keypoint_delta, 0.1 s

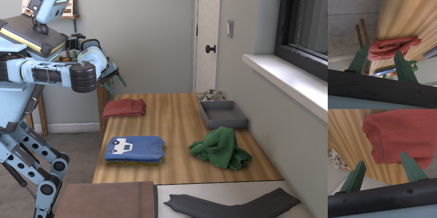R -229 467 1507, 49 85 20, -86 51 -4, 68. L -321 506 1716, 37 75 -55, 91 -41 5, 49. Base. Camera 602, 0 36 93, 100 0 0

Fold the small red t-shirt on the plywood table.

R458510511524474490523499491 L500500500
